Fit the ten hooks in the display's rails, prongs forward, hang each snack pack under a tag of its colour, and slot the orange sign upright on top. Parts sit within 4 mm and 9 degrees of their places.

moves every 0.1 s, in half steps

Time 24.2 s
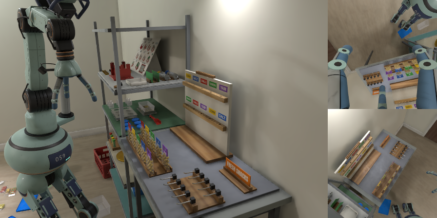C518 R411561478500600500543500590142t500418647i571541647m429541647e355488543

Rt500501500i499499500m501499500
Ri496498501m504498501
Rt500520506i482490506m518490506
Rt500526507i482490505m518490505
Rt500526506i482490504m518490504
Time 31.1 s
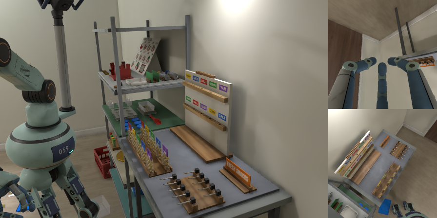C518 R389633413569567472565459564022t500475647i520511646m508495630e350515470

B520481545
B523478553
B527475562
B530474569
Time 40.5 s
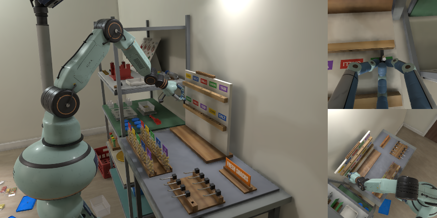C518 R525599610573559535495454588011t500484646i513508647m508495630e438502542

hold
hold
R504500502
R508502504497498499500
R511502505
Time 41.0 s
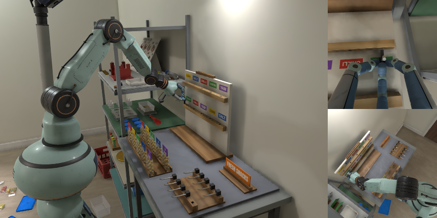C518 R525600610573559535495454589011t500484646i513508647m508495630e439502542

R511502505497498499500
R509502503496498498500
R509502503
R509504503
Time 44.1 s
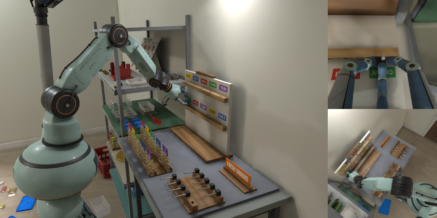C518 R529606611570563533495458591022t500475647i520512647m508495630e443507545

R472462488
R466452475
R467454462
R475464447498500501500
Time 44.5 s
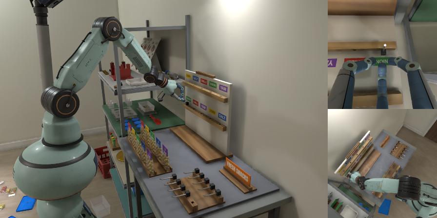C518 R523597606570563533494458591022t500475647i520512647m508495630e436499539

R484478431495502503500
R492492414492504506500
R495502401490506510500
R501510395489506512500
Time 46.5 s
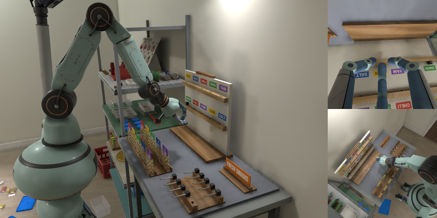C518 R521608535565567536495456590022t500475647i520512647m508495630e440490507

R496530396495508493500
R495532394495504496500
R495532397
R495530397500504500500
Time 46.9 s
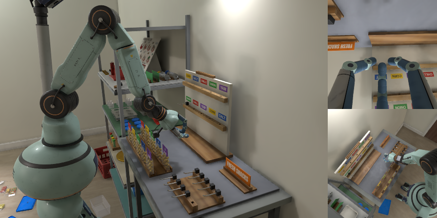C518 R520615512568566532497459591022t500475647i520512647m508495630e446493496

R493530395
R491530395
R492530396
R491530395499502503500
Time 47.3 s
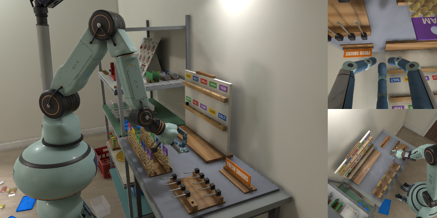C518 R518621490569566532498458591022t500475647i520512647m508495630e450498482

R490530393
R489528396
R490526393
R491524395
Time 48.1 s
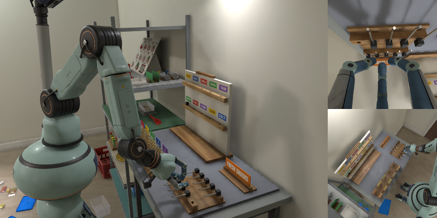C518 R514632448568566531499458591022t500475647i520512647m508495630e450511453

R498506470
R499502488
hold
hold
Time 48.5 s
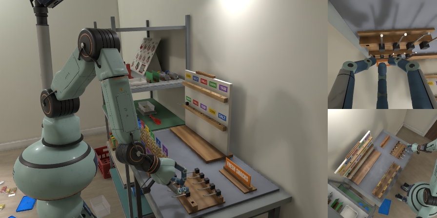C518 R514632443568566531499458591022t500475647i520512647m508495630e449512451

R505514504
R509528506
R508534504499502503500
R505534504
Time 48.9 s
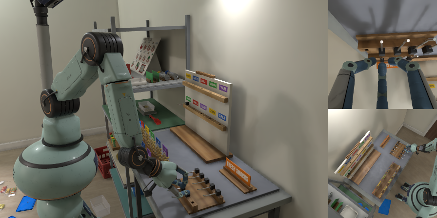C518 R515637444568567530500458591022t500475647i520512647m508495630e452515450

R502528503500500500500
R501522502
R502512499
hold
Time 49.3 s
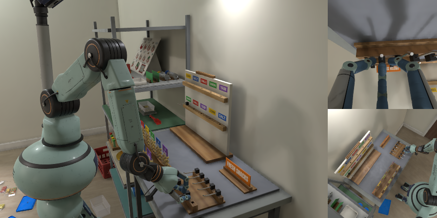C518 R515642444568567531500458591022t500475647i520512647m508495630e454519449

hold
hold
hold
hold
Rt500509500i493496500
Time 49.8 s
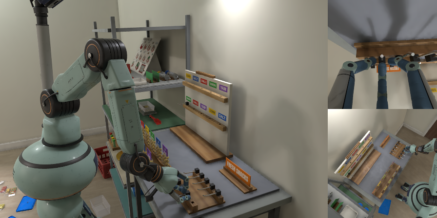C518 R515642444568567530500458591022t500476647i520512647m508495630e454519449

hold
hold
hold
Rt500503499i497498499
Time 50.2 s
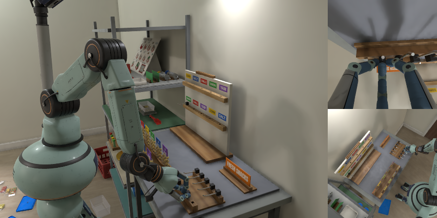C518 R515642444568567530500458591013t500483647i515509647m508495630e454519449

Rt500504499i496496498
Rt500506499i495495498
Rt500506498i495494497
Rt500507497i494493496
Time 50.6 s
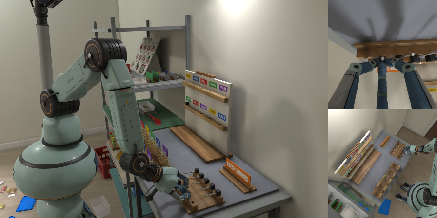C518 R515642444568567530500458591011t500485647i514509647m508495630e454519449

Ri494492496
hold
hold
R500476500
R501452502
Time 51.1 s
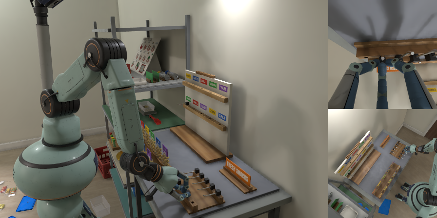C518 R516640444568567530500458591011t500485647i514509647m508495630e453518449

R501438512
R503438525
R507438546
R509442566
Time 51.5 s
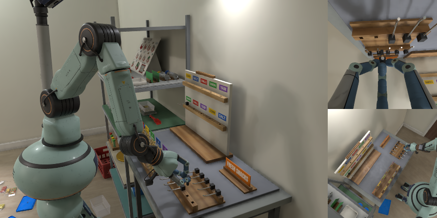C518 R516627450568567530500459591011t500485647i514509647m508495630e449507457

R512448584501498497500
R511454594
R509462598
R509466601502498499500
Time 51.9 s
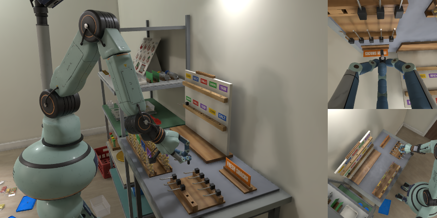C518 R518617469568566530500459591011t500485647i514509647m508495630e446497472

R507470602503498498500
R505472603
R505474606502498499500
R504476609502498496500
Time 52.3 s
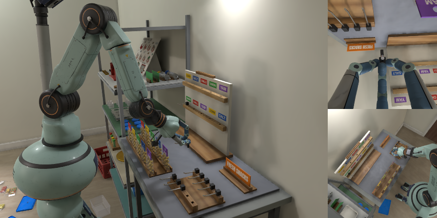C518 R520610492569565532498457590011t500485647i514509647m508495630e442492486

R503478607502498496500
R502480605
R502482605501496497500
R500482607502496496500
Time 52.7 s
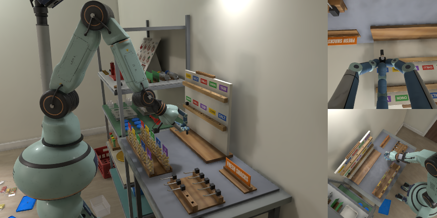C518 R520606515570563533496457590011t500485647i514509647m508495630e439489498

R500484607
R502484608503498498500
R502484608502498496500
R500486607
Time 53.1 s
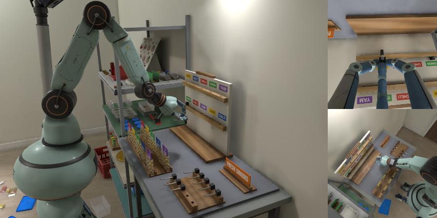C518 R521602539571561535494456589011t500485647i514509647m508495630e436488508

R500486607502498499500
R503488607502496499500
R506490608
R508490606501498497500
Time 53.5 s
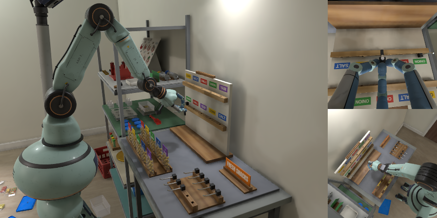C518 R522600562571561536492455589011t500485647i514509647m508495630e435489518

R514492605
R521494602502498499500
R535498585
R544502564502500499500
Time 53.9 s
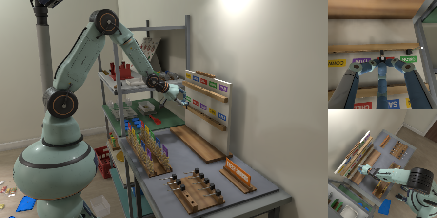C518 R526598583571560537491455589011t500485647i514509647m508495630e438494528

R546504541
R540504523
R524502510
R509502503
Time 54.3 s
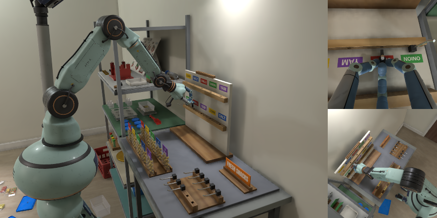C518 R535599590571559537491455589011t500485647i514509647m508495630e443499531

hold
hold
hold
R501502502500502500500
R504504502500506500500
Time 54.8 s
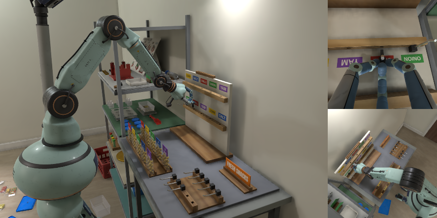C518 R535599590571559537492455589011t500485647i514509647m508495630e443499532

R505506504500508500500
R506506505498508501500
R505508504
R503508501500502500500
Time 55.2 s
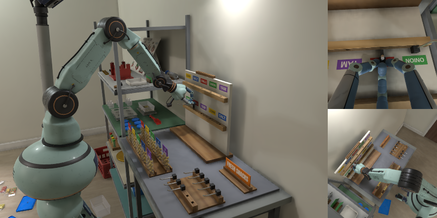C518 R536601591573560533496455589011t500485647i514509647m508495630e444501534

R502508499
R502510499
R503510501499500503500
R501510502499500506500
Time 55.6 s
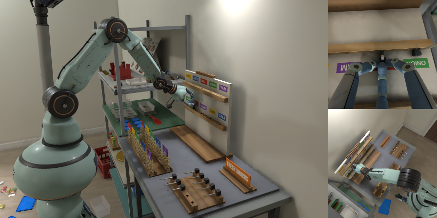C518 R537603591573560533497455589011t500485647i514509647m508495630e445502534

R501508502497500507500
R503510501
R503510501498500504500
R502510499
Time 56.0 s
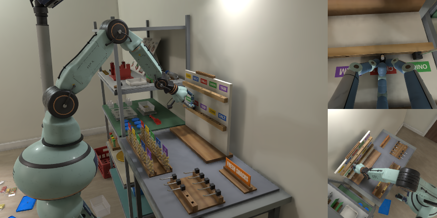C518 R537605591570564532499456590011t500485647i514509647m508495630e446503535

R500508500
R500510500
hold
hold
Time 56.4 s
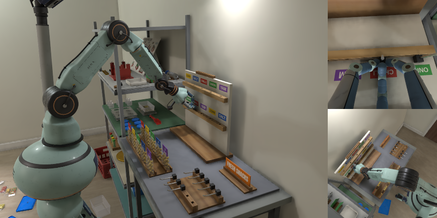C518 R537607591570564532499456590011t500485647i514509647m508495630e446504535

hold
Rt500488500i506504500
Rt500491497i508505499
Rt500491497i507504499
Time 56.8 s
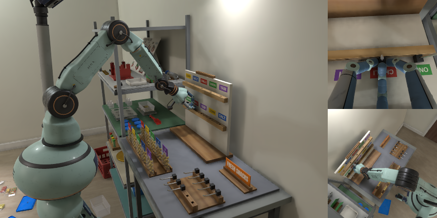C518 R537607591570564532499456590018t500478646i517511647m508495630e446504535

Rt500493499i505503500
Rt500498502i501500501
Rt500501502i499499501
Rt500503502
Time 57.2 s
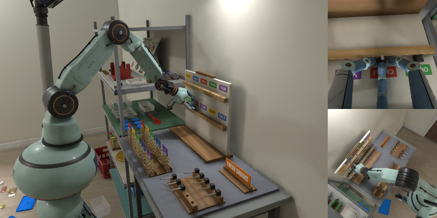C518 R537607591570564532499456590024t500474646i521513647m508495630e446504535

Rt500504501
Rt500501500
hold
hold
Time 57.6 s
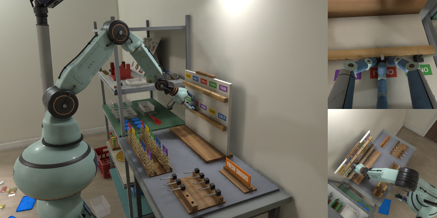C518 R537607591570564532499456590021t500476647i520512647m508495630e446504535

R487482495t500499500
R472464488
R464454476
R463460464
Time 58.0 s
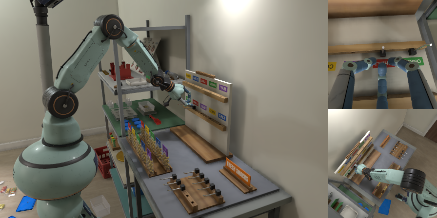C518 R531599587570564532499456590022t500475647i520512647m508495630e441498532

R465470446
R470484431
R473498414498500501500
R476508402
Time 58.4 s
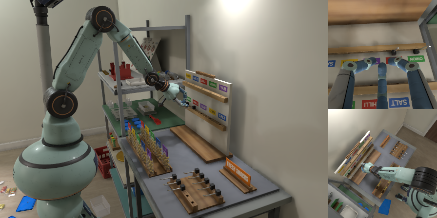C518 R524597571570564532499457590022t500475647i520512647m508495630e435491523

R480516397498502501500
R483522395
R486526398
R487530397
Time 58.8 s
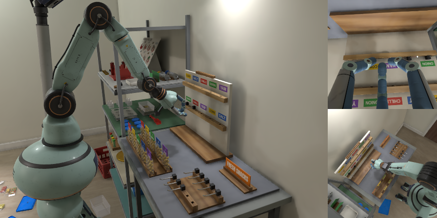C518 R521602548570564531499457590022t500475647i520512647m508495630e434488514

R489532399498500501500
R489532396
R490532400499500503500
R491534399
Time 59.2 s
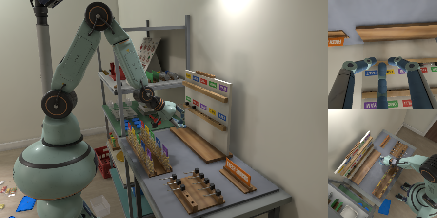C518 R518609526569566531500457590022t500475647i520512647m508495630e439489506

R491534399
R491534399
R490536398498500501500
R490536398
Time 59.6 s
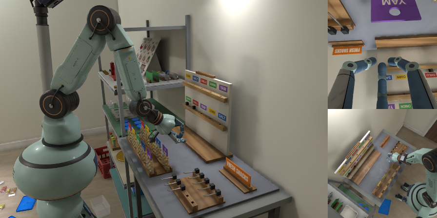C518 R516617504568566531500458591022t500475647i520512647m508495630e446493494

R491534399
R490534398499500503500
R491532399
R489532399
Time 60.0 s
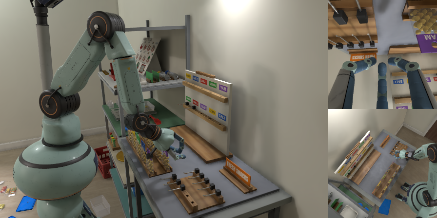C518 R514624482567567531500458591022t500475647i520512647m508495630e450499478

R489532399
R487530400
R488526409
R490522422
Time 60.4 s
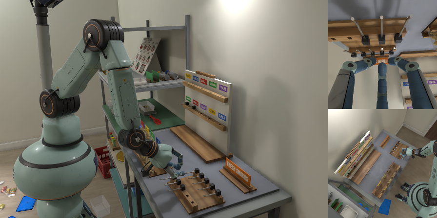C518 R511630462567567531500458591022t500475647i520512647m508495630e451505463

R489518435
R492512450
R496506473
hold
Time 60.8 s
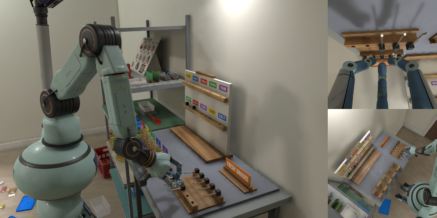C518 R510632453567567531500458591022t500475647i520512647m508495630e449509455

hold
hold
R505514504
R508528504499502498500
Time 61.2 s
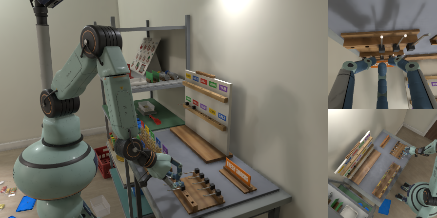C518 R510634453568567531500458591022t500475647i520512647m508495630e450510455

R508534504
R505532504
R502528503
R503522501
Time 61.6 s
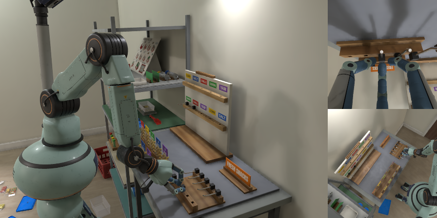C518 R511641454568567530501459591022t500475647i520512647m508495630e454515453

R503512501
hold
hold
Rt500509500i494496500
